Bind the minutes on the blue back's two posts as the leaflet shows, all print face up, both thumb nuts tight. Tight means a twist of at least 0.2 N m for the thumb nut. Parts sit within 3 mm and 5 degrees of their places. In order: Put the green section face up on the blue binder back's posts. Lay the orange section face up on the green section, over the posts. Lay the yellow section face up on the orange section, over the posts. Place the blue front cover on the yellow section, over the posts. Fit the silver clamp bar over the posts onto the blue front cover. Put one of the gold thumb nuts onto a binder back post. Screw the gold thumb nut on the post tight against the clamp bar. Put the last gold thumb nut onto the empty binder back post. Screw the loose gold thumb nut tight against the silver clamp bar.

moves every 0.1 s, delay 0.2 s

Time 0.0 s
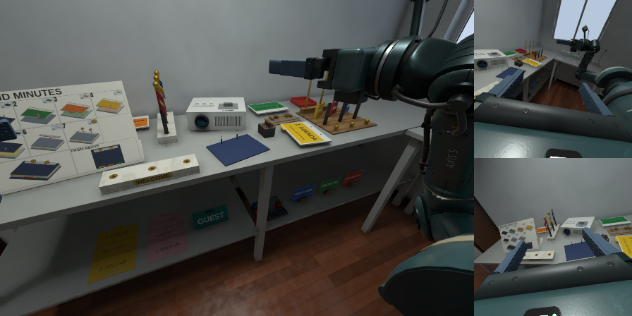C534 R524514349441509581581504558110e595573314 L449521291577506563563500422110e397593251 E478534

hold
L500492500
L500480500
L500473500
L500470500
L500472500
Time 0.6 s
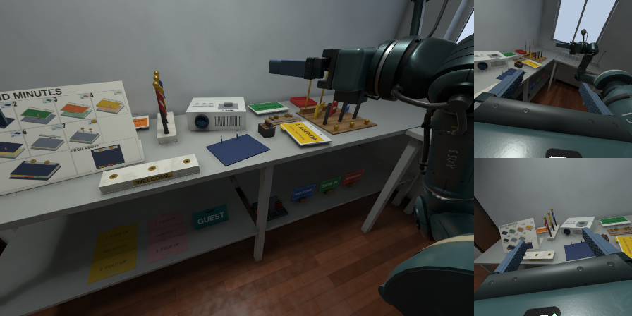C534 R524514349441509581581504558110e595573314 L449516291577506563563500422110e395589254 E478534

L500475500e494474514
L500481500
L500487500
L499493500
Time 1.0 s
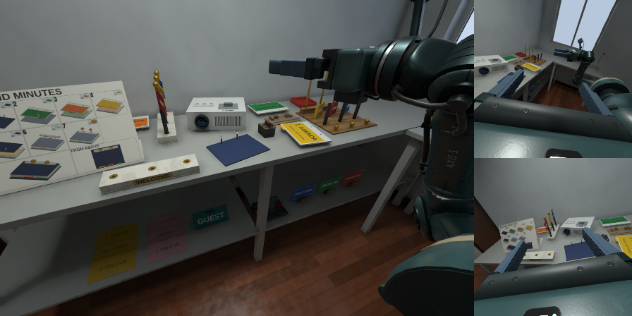C534 R524515349441509581581504558110e595573314 L449503291578506563563500422110e389573261 E478534

hold
hold
hold
B502499500
B507495500
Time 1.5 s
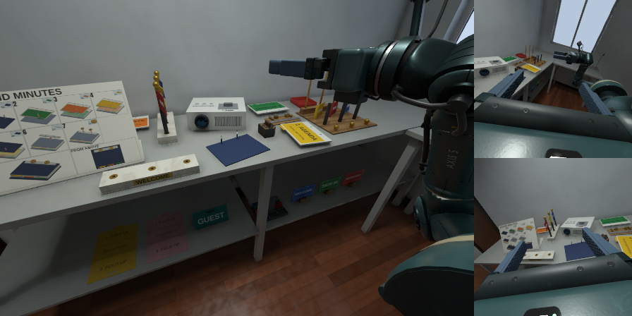C534 R524515349441509581581504559110e595573314 L448502291578506563563500422110e389571262 E478534

B514490500
B521485500
B528481499
B534477499
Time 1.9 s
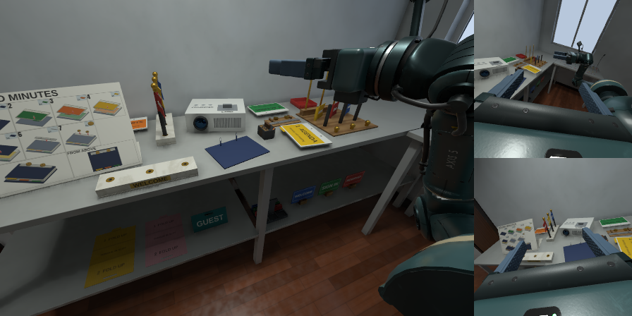C534 R524514349441509581581504558110e595573314 L448502291578506563563500422110e389572262 E478534

B539473499
B543470500
B547468499
B550466499
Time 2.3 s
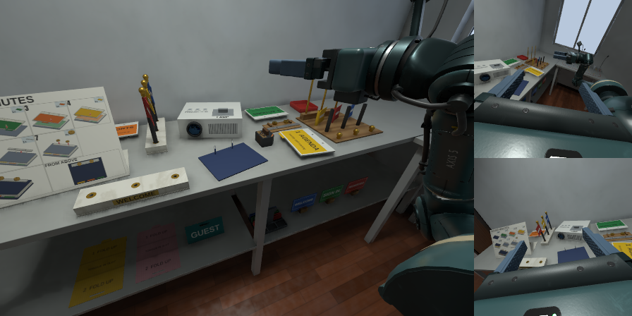C534 R524514349441509581581504558110e595573314 L448502291578506563563500422110e389572262 E478534

B552465499
B554463499
B553463499
B552464500
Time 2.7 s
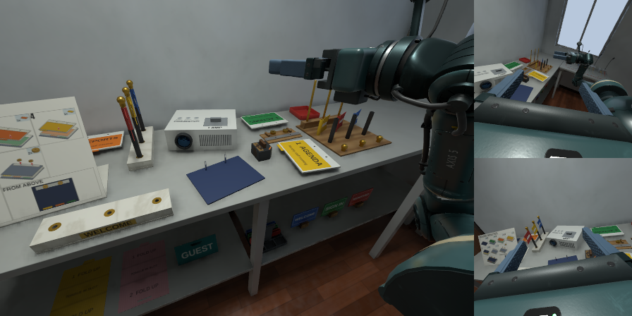C534 R524515349441509581581504558110e595573314 L448502291578506563563500422110e389571262 E478534

B550466500
B548467499
B544469499
B540473499
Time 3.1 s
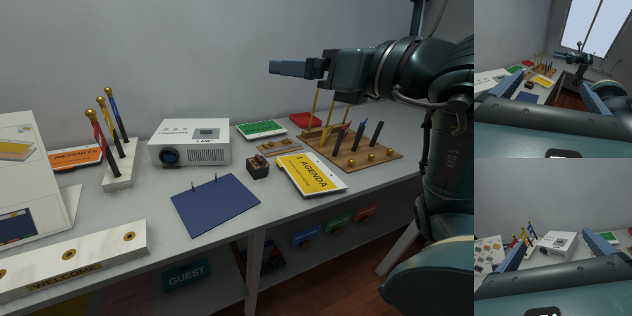C534 R524515349441509580581505558110e595573314 L448502291578506563563500422110e389571261 E478534

B535477499
B529480500
B523484500
B516489500
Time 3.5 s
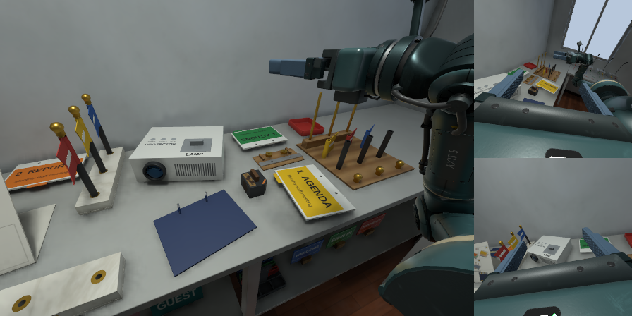C534 R524515349441509580581504559110e595573314 L448502291578506563563500422110e389571262 E478534

B508494500
hold
hold
hold
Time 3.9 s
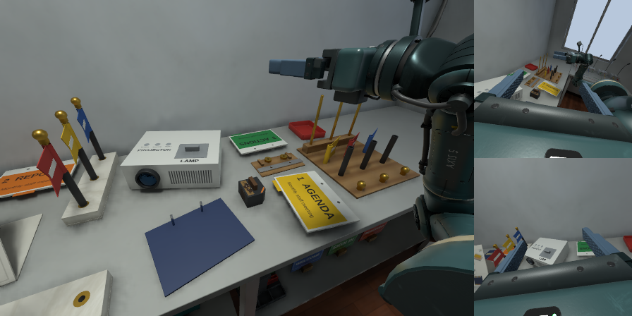C534 R524515349441509580581505559110e595573314 L448502291578506563563500422110e389571262 E478534

hold
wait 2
R498500499500499500500
R494501499500496499500
R489502497499493498500
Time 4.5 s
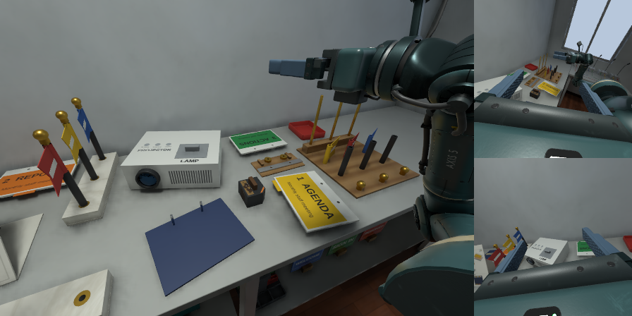C534 R523515349441509580581504559110e595573314 L448502291578506563563500422110e389572262 E478534

R484502496499491498500e501497501
R480502493499488498500e502498501
R476502491499484498500e499498502
R473502488499482499500e499498502
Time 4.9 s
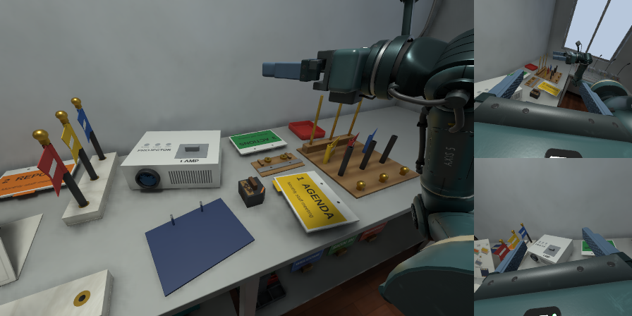C534 R518515347433511573574503567110e595572315 L448502291578506563563500422110e389572262 E478534

R472501485498480501500e500497501
R472499483497478502500e500497502
R473496481497477504500e499496502
R474492480496477507500e498496503
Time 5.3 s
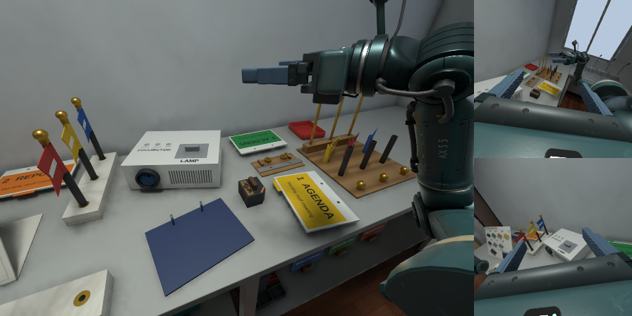C534 R506516342415513551552505585110e595571316 L448501291578506563563500422110e389571262 E478534

R477487480495477510500e498496503
R481483483494478512500e499496503
R486478488492480515500e498495503
R491473495489483518500e498495503
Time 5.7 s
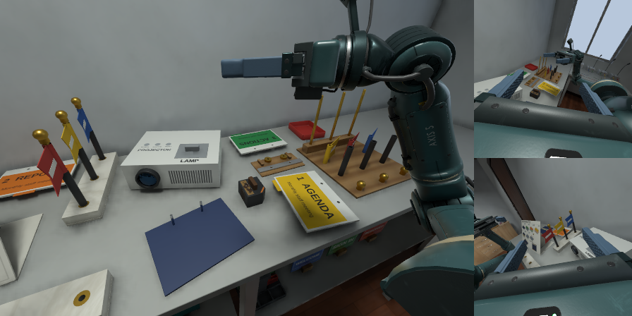C534 R495511333402505518518516597110e594569317 L448501291578506563563500422110e389571262 E478534

R495470504487486520500e499495503
R499469515485490521500e499495503
R502470528482495522500e498495503
R506473542480500522500e498494503
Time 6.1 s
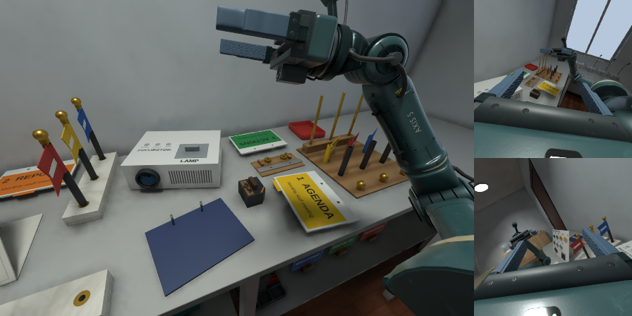C534 R492499333403478496488533594110e593566318 L448501291578506563563500422110e389571262 E478534

R509480554478504520500e500494502
R511490564475508518500e500494502
R512502572473512515500e500495502
R514514578472516512500e500495502
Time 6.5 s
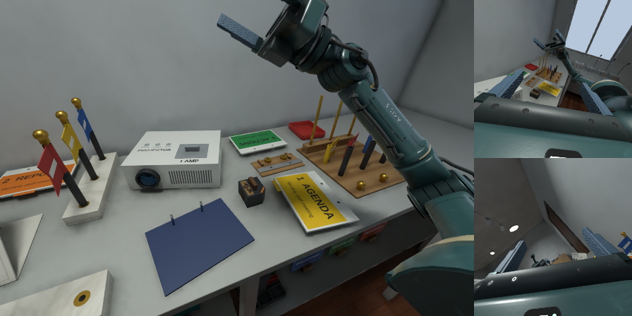C534 R494490353414450509476555580110e593564320 L448502291578506563563500422110e389572262 E478534

R516527578472518507500e500494502
R518540577471518503500
R519550571471518500500e499496502
R521559564470518498500e499495502
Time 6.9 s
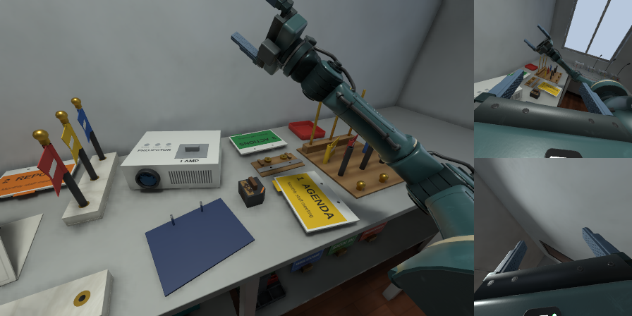C534 R500498387429451550483581556110e593561321 L448502291578506563563500422110e389572262 E478534

R521565554471516495500e501494501
R523568544472515493500e501494501
R522568533473513492500e500496501
R522566523474511491500e500496501
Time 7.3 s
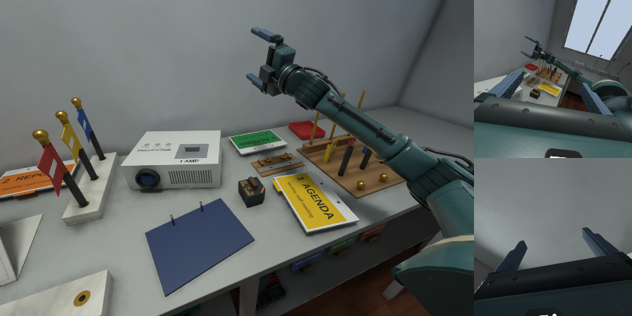C534 R508521411443479580496597523110e593560321 L448502291578506563563500422110e389572262 E478534

R522564516475509491500e500496501
R520557509477507492500
R517550503480505493500
R515543499482504493500
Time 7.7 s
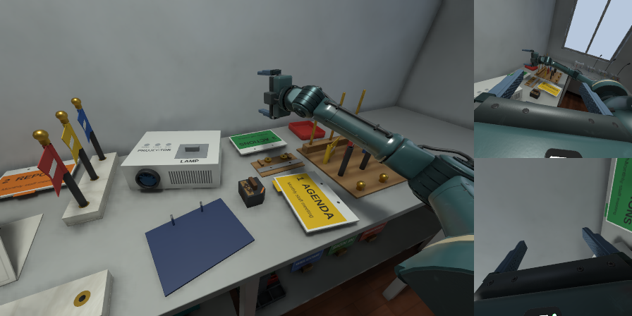C534 R519554423459524588512597479110e593558322 L448502291578506563563500422110e389572261 E478534

R514536497484503494500
R511529496487501495500
R508522496491501496500
R505515497494501498500
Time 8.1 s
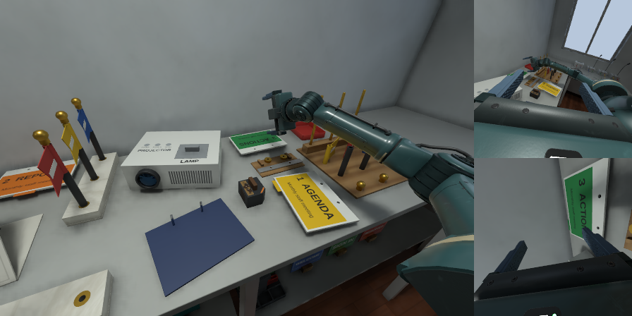C534 R526572422467550580519587454110e593557322 L448502291578506563563500422110e389572262 E478534

R503509498496500499500
hold
hold
hold
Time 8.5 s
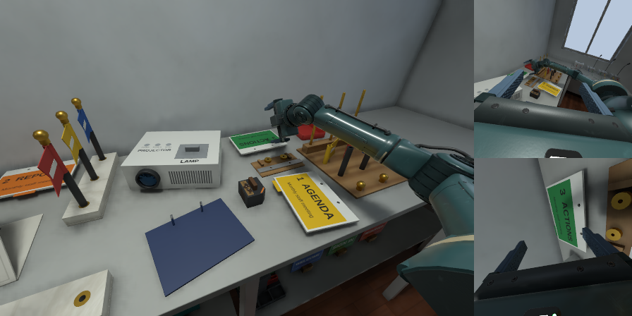C534 R528578421469557576522582447110e593557322 L448502291578506563563500422110e389572262 E478534

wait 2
R500500500 L501501500499501500500
L504503500497502502500
L508506500495504503500e494493497
L511509499492507504500e490491494
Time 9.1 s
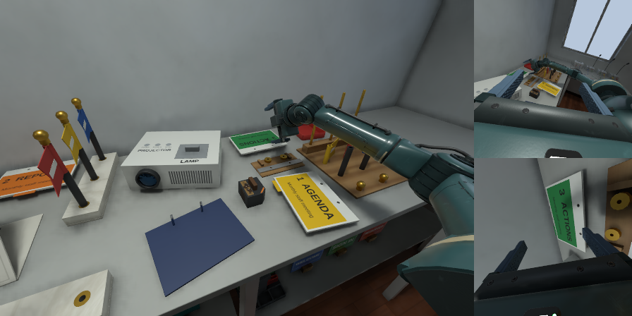C534 R528578421469557576522582447110e593557322 L449502291578507562562499422110e389572262 E478534

Re501496500 L512513499489509506500e488488493
L513516499486510506500e487484490
L512518498482510506500e485483488
L510520497479510505500e485481487
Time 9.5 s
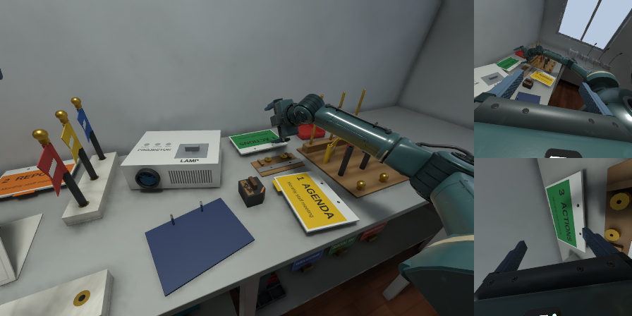C534 R528577421469557576522582447110e593556322 L455508290584524549552491415110e384566259 E478534

L506520497476509504500e484480485
L501518498474508502500e484478482
L496515499473506499500e484477478
L491512501471503497500e485479477
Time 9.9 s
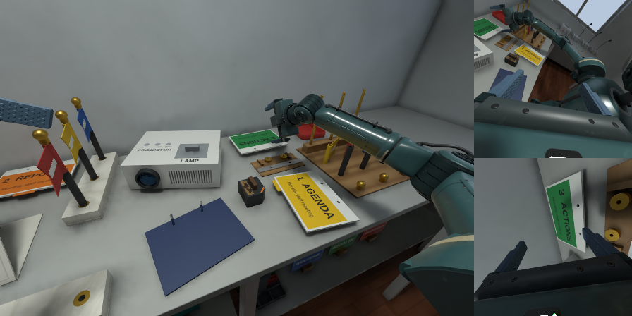C534 R528577421469557576522582447110e593556322 L458515289587541527542467416110e379559254 E478534

L487508503471500494500e487479476
L482504506472498492500e487482473
L476501508472495489500e489482472
L472498511474493487500e491485473
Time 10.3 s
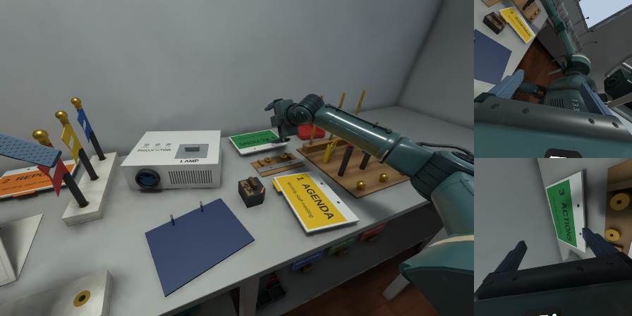C534 R528578421469557576521582447110e593556322 L453520290591542506536431437110e372550244 E478534

L469496513477491486500e492486473
Re500501500 L467495514480489485500e494489473
Re500500500 L466494513483489486500e496492475
Re500500500 L466495511485490486500e497494478
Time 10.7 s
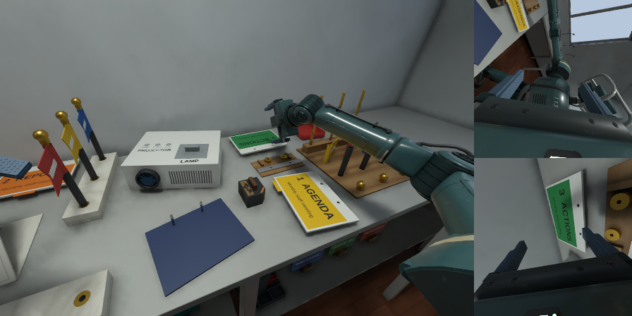C534 R528578421469557576522582447110e593556322 L438519296598521505522406475110e367542229 E478534

L468495510488490487500e498496480
L472496508491491490500e499497484
L478498506494493492500e500496488
L485499504496496495500
